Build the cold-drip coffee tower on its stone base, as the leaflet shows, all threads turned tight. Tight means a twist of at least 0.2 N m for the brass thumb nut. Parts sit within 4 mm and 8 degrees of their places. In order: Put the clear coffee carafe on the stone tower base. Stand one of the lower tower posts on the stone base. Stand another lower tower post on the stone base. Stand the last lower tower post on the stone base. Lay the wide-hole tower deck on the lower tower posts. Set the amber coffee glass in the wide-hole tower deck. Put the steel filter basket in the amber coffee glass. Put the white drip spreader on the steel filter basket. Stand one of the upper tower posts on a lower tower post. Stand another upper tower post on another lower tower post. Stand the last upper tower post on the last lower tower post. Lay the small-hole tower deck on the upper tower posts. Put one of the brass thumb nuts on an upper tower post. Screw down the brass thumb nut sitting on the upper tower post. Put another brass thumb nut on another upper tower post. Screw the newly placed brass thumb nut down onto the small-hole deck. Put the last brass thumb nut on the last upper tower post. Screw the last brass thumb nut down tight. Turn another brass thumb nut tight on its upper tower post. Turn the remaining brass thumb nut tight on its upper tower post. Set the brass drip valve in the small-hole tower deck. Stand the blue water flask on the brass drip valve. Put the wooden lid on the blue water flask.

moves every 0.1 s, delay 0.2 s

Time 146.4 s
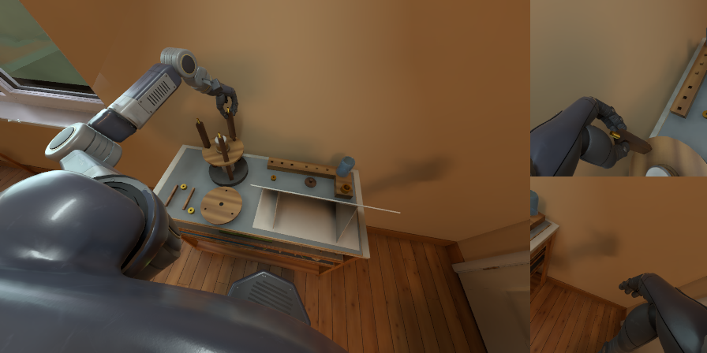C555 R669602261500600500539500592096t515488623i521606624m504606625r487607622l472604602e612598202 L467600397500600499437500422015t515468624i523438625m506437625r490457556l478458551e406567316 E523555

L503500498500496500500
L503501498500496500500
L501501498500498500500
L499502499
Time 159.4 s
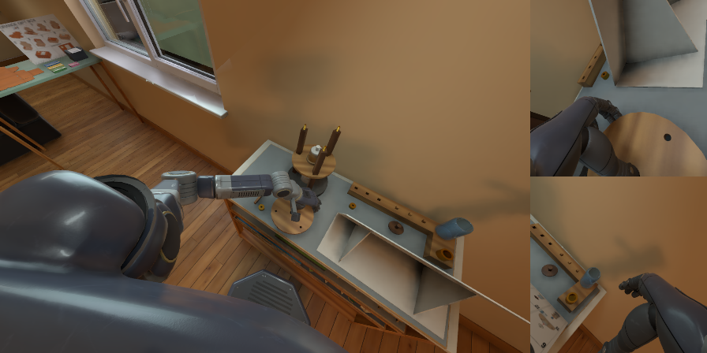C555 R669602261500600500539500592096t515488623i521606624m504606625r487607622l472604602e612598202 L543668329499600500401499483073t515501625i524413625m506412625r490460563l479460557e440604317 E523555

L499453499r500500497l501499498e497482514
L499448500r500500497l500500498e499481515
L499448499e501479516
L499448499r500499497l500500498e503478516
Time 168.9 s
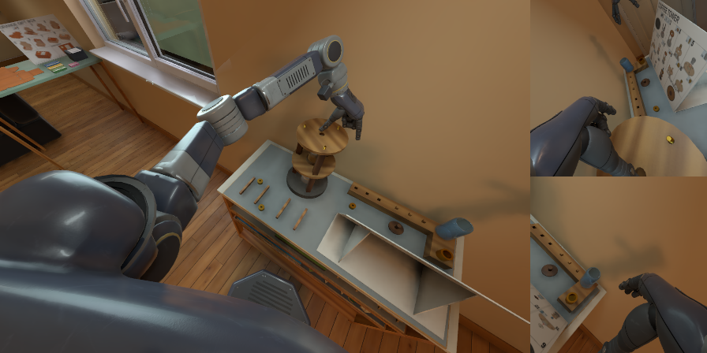C555 R669602261500600500539500592096t515488623i521606624m504606625r487607622l472604602e612598202 L563595365499600503406498533072t515512623i515394624m506457575r490460566l478461560e477563337 E523555

L482480500500495500500i500515501
L465487500500489500500i500511500e461503506
L452498502499485500500i500511500e446511504
L447504502499484499500t500499498i500511500
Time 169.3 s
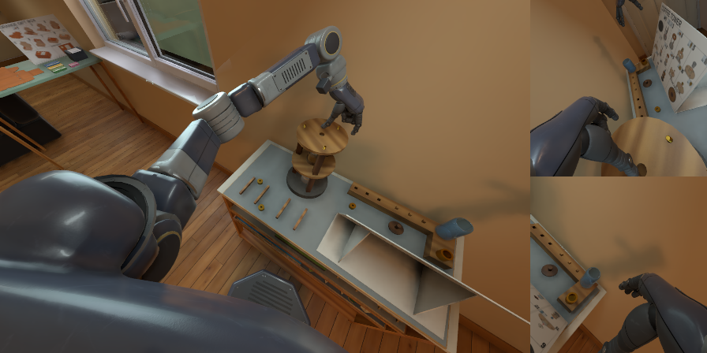C555 R669602261500600500539500592096t515488623i521606624m504606625r487607622l472604602e611598202 L558589365499600503404498527048t515497627i515411626m506456574r490460566l478461560e466562339 E523555

L448507501499484499500t500493499i500511500
L449507501499484500500t500490500i500505500
L449507501499484500500t500490500i500504500e454514487
L449507501499484500500t500490500e455511484
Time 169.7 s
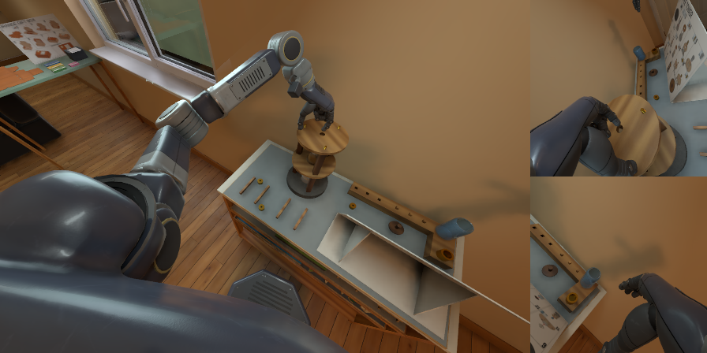C555 R669602261500600500539500592096t515488623i521606624m504606625r487607622l472604602e612598202 L536591366500600502400500502037t515492625i515424626m506456574r490460566l478461560e443570336 E523555

L449508502499484500500t500497500i500507499e458511481
L449509502500484500500i500501500
L451514501500485500500t500498499i500503499
L457524501499486500500t501487498i501511498m500500498r500500498l501499498
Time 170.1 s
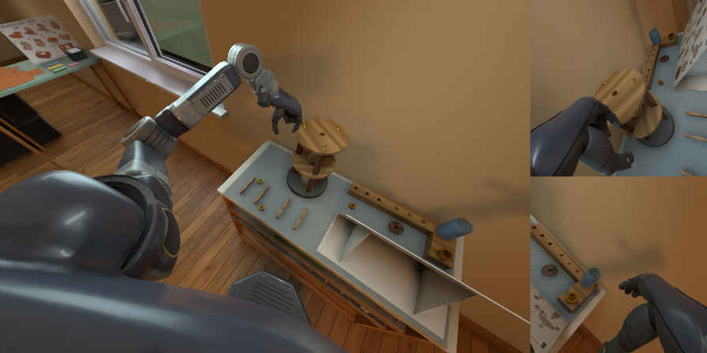C555 R669602261500600500539500592096t515488623i521606624m504606625r487607622l472604602e612598202 L513595367500600501403500477025t515483625i515429625m506456574r490460566l478461560e423576327 E523555

L467534501499489500500t500498500i500501500m500500501r499500500l501500500e479522474
L481543500500494501500t499500501i499496501m500500501r500500501e488523478
L491548500t499504501r500500501l500500501e497526481
L497550500e502526483
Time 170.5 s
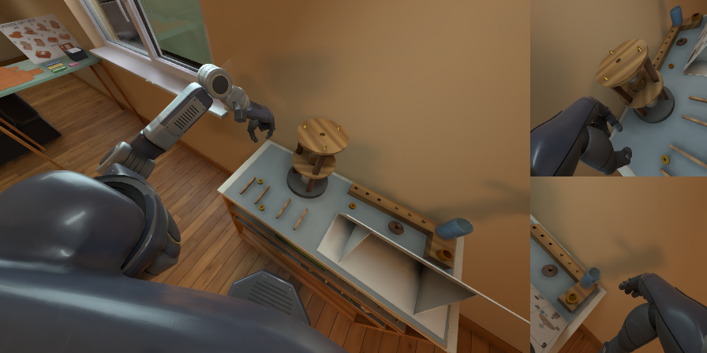C555 R669602261500600500539500592096t515488623i521606624m504606625r487607622l472604602e612598202 L497607368500600500409500459017t516477624i516433625m506457574r490460565l479461559e414587316 E523555

L499551500500500500500e504524483
L500551499e506523484
L499550499e507522485
L499550499e507520485
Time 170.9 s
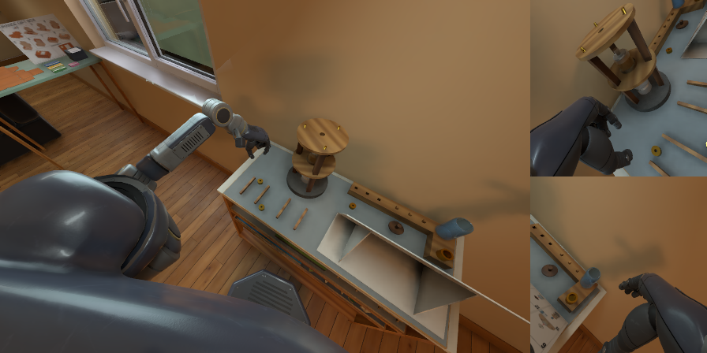C555 R669602261500600500539500592096t515488623i521606624m504606625r487607622l472604602e612598202 L495630368500600500409500458023t515479625i515428626m506456575r490460566l479461560e415598308 E523555

L499548500e508518487
L499545500e509515489
L499538499e508512491
L499527499e506508494
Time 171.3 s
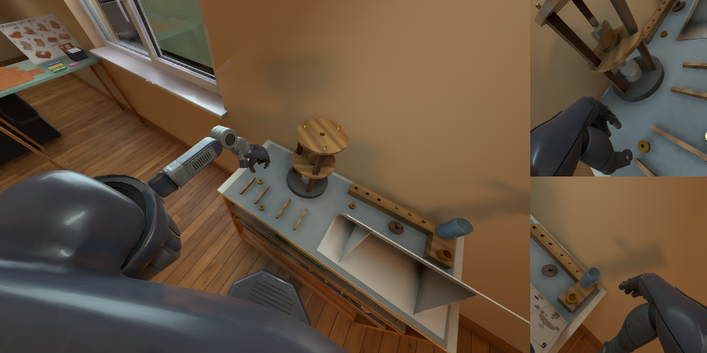C555 R669602261500600500539500592096t515488623i521606624m504606625r487607622l472604602e612598202 L495652368500600500409500458023t515479625i515428626m506456575r490460566l479461560e419606302 E523555

L499516499
hold
hold
hold
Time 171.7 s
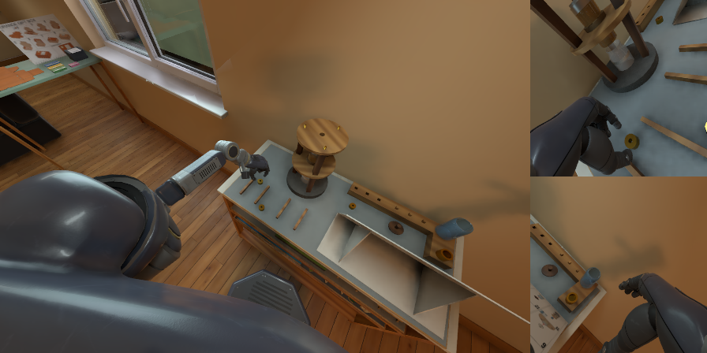C555 R669602261500600500539500592096t515488623i521606624m504606625r487607622l472604602e612598202 L495663368500600500409500458023t515479625i515428626m506456575r490460566l479461560e421608300 E523555

hold
hold
hold
L500499500
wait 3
